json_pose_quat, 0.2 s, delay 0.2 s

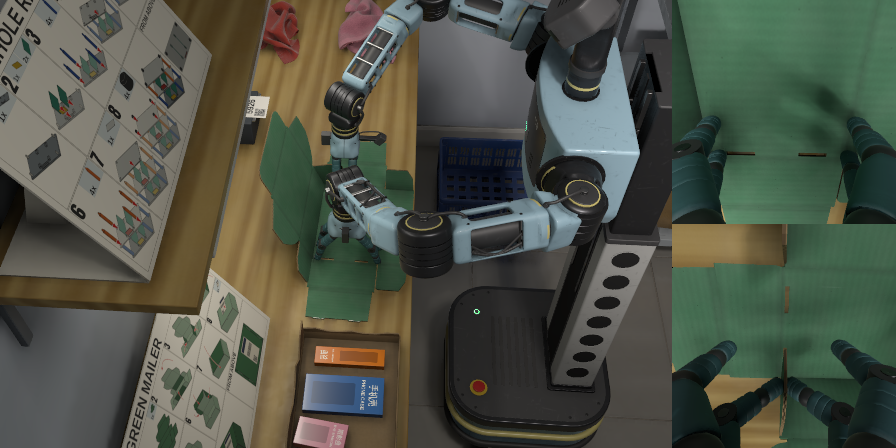R 504 -97 856, 2 1 -100, -1 100 1, 86, tips 19 -51 131, 19 51 131, -19 7 125, -19 -7 125. L 483 100 814, 0 0 -100, -100 1 0, 112, tips 19 66 131, 19 -66 131, -19 -66 131, -19 66 131. Base. Camera 372 1148 2235, 8 -62 -78, -100 -9 -3
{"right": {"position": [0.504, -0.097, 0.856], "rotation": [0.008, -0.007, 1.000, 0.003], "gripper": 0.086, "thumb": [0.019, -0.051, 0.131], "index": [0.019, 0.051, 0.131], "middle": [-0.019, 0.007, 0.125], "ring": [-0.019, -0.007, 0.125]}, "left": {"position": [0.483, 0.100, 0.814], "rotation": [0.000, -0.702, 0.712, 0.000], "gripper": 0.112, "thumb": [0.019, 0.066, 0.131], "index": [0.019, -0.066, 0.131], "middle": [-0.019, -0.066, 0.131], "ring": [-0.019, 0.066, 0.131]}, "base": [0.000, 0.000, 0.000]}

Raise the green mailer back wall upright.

{"right": {"position": [0.495, -0.097, 0.815], "rotation": [0.002, -0.008, 1.000, 0.003], "middle": [-0.019, -0.006, 0.118], "ring": [-0.019, 0.006, 0.118]}, "left": {"position": [0.484, 0.101, 0.805], "rotation": [0.000, -0.708, 0.706, 0.001], "gripper": 0.101, "thumb": [0.019, 0.063, 0.132], "index": [0.019, -0.064, 0.131], "middle": [-0.019, -0.061, 0.133], "ring": [-0.019, 0.060, 0.133]}}
